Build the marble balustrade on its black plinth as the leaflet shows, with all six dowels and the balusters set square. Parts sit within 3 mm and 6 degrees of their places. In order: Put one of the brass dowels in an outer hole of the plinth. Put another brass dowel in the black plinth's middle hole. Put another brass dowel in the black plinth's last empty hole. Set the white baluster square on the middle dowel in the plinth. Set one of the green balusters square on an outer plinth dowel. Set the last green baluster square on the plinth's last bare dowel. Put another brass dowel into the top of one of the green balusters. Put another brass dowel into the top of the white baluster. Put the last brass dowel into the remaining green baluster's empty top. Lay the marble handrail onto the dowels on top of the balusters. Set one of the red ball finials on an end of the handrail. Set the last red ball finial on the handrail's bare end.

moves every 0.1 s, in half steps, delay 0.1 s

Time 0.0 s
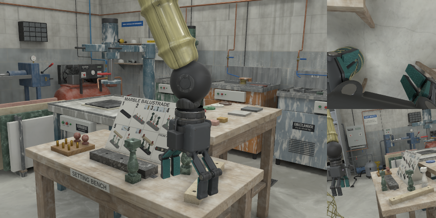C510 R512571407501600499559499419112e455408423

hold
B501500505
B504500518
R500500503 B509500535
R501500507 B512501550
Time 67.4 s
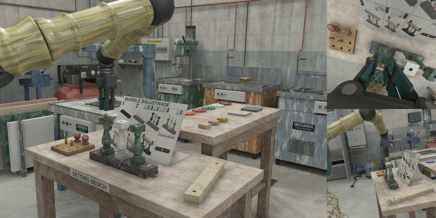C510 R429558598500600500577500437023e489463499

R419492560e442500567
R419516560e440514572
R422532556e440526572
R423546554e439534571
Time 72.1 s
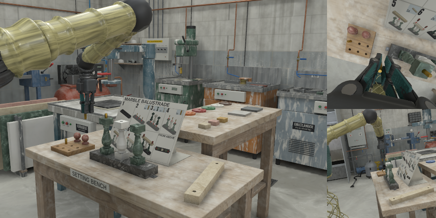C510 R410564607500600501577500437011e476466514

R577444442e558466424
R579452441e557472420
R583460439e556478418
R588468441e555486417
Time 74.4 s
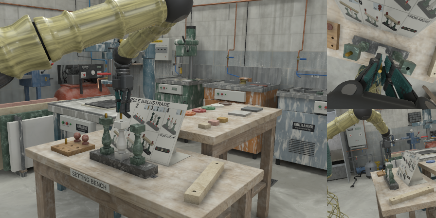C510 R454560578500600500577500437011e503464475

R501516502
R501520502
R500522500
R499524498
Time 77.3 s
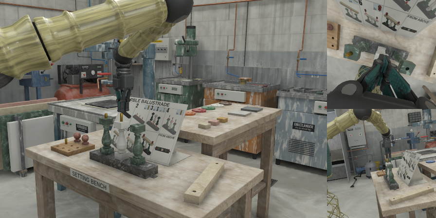C510 R454560579500600500577500437000e503464475

R500508500
R500518500
R500524500
R501524497
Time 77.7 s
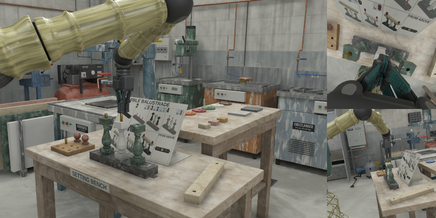C510 R454561579500600500577500437000e503464476

R501532497
R502540499
R502542499
R502540499e505522507
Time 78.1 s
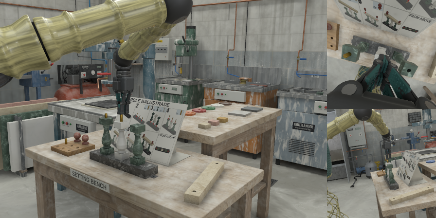C510 R454563579499600500577500437000e503465477

R501534497
hold
hold
R500500500
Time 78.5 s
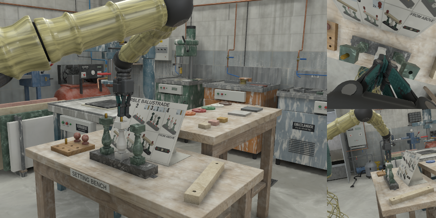C510 R454565579499600500577500437000e504467477

R495476504
R475454518e486478513
R453444532500500500524e475476533
R434462549e463480556
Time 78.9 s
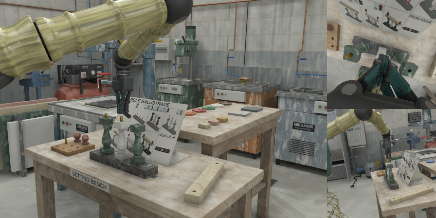C510 R451558581500600500577500437000e501462480

R422484561e454488573
R417502565e450502581
R418510562e448506580
R419520560502500499500e447510578
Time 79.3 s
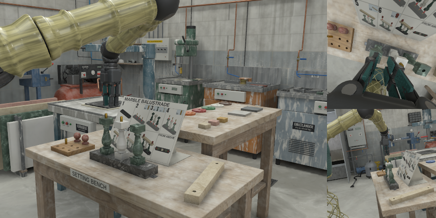C510 R432556596500600499577500437024e490462497

R419524560e444516577
R420530562e443518573
R421534559e441528574
R423536558e439530571
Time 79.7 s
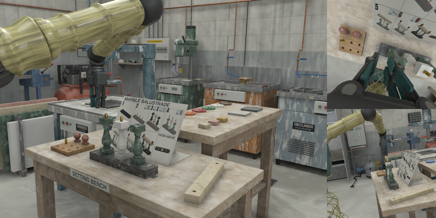C510 R416561607500600500577500437024e477466513

R425540557e438532567
R427544557e435534566
R426546555e433536562
R428550554e432540559
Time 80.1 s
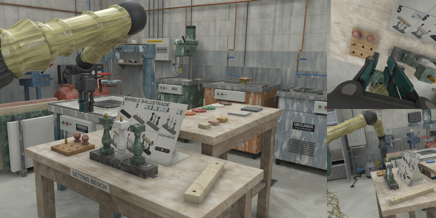C510 R397571621500600499577500437024e463473528

R428554554e431550557
R431556552e431552552
R435560551e430554549
R438564547e430556544
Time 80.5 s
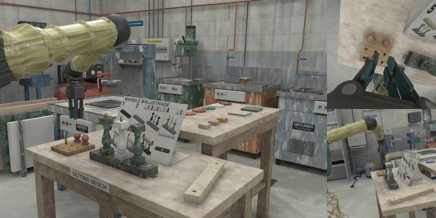C510 R383582631500600499577500437024e447485540

R442568543e434560538
R458568534
R475562522
R489542509
